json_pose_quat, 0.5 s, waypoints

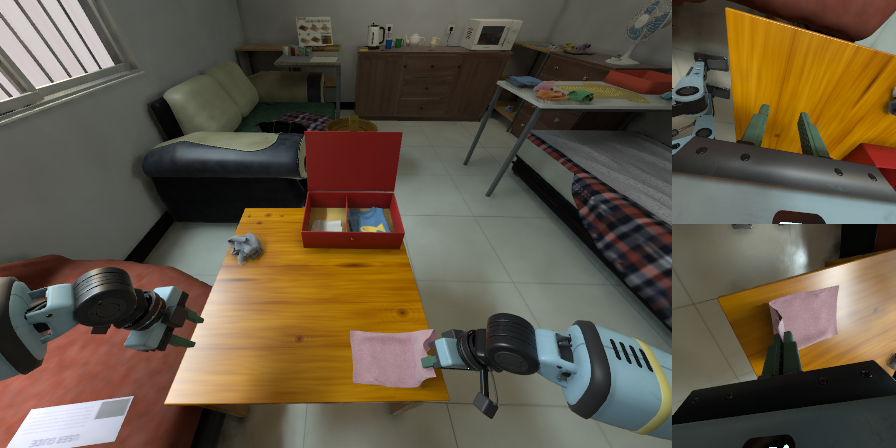R 361 -218 630, 7 37 -92, -4 93 37, 2. L 410 331 692, 8 -20 -98, 100 0 8, 41. Base. Head 0 45. Camera 220 0 1233, 71 0 -71, 0 -100 0
{"right": {"position": [0.361, -0.218, 0.630], "rotation": [0.039, -0.011, 0.981, 0.191], "gripper": 0.002}, "left": {"position": [0.410, 0.331, 0.692], "rotation": [0.098, 0.704, 0.702, -0.044], "gripper": 0.041}, "base": [0.000, 0.000, 0.000], "head": [-0.001, 0.786]}

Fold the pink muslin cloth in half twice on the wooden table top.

{"right": {"position": [0.359, -0.185, 0.632], "rotation": [0.039, -0.017, 0.998, 0.038], "gripper": 0.000}, "left": {"position": [0.410, 0.331, 0.693]}, "head": [0.001, 0.786]}
